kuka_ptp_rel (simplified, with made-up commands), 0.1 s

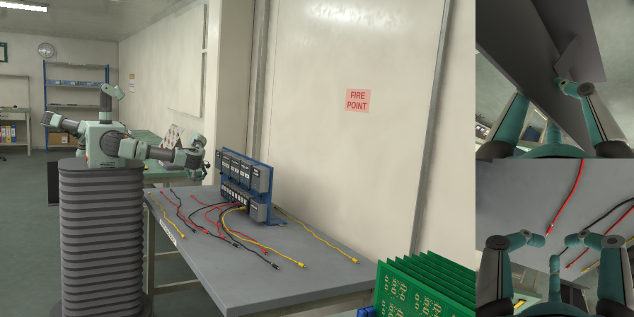R joints 80 17 -75 91 122 -117 -68, 505 -11 107, -1 12 -99, -100 0 1, 34, tips 0 -25 132, 22 12 132, -22 13 133. L joints 78 147 -107 112 -122 68 -136, -64 678 51, -2 25 -97, 3 -97 -25, 0, tips 0 7 146, 5 -6 146, -4 -6 145. Torso joints 374. Base. Camera -179 -2113 650, 40 90 -18, 91 -40 6

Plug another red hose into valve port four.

R: PTP_REL {A1 -2.48, A2 -0.35, A3 0.06, A4 -0.35, A5 -3.06, A6 1.00, A7 -1.85}
R: GRIP(35.0)
L: GRIP(57.4)
